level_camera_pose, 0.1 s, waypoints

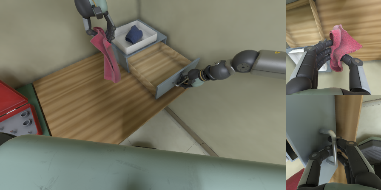R 230 520 417, -35 84 42, 53 55 -65, 0, tips 0 1 142, 23 -5 143, 0 12 148, -23 -5 143. L -150 252 425, 7 100 6, -91 9 -40, 7, tips 0 13 145, 23 -10 147, 0 -12 146, -23 -11 147. Base. Camera 585, 0 85 53, 100 0 0
R557630354465584542553555435000t500500500i500500500m500500500r500500500 L462563356507600506409509460007t500500500i500500500m500500500r500500500 B500500500

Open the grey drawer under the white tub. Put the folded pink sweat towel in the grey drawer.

R558630354465584542552555435001t500524482i500496497m500476490r500494496 L472563359508600506414510449000t500490496i500500499m500516493r500501500
